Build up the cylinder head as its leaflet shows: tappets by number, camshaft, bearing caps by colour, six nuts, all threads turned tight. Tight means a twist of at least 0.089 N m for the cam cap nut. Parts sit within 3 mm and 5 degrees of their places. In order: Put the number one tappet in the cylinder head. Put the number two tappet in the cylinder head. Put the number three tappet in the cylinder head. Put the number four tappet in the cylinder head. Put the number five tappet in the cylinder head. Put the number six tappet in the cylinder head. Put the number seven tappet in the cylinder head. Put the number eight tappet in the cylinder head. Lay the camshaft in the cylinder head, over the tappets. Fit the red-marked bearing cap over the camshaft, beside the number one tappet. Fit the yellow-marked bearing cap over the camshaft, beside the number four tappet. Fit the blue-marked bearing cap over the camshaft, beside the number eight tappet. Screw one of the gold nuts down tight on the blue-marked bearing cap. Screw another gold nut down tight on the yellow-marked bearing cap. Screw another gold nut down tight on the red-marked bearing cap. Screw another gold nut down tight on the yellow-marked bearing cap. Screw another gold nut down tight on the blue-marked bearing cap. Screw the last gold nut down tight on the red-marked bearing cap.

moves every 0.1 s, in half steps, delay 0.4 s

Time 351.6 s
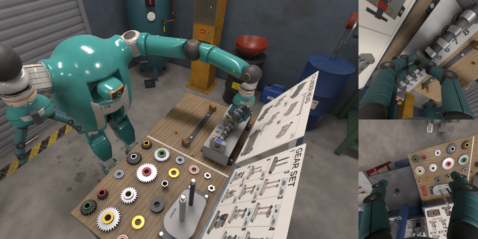C545 R415606333501600500569500573126t500425646i512574647m488574647e346573343 L571663418500600500402500481006t500513646i512490646m488491646e517605470

L503500499502386501500
L503500499502386501500
L503500499502386501500t500499500
L502500501502386501500
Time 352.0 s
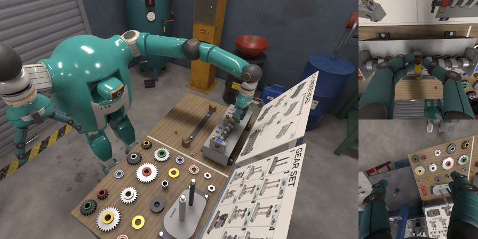C545 R415605333501600500569500573126t500425646i512574647m488574647e346573343 L571663418500600500450500413015t500517645i512485646m488486646e517604469

L501500503500386500500
L501500503500386500500
L503502504502386501500
L502502501501386503500
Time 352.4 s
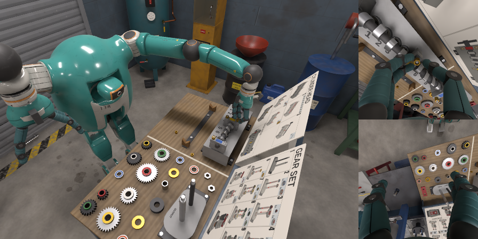C545 R415605333501600500569500573126t500425646i512574647m488574647e346573343 L572663417500600500534500406016t500517645i512484646m488485646e516605467

L499500502502388501500
L498500504502386501500
L499500502502386501500
L499500502502386501500
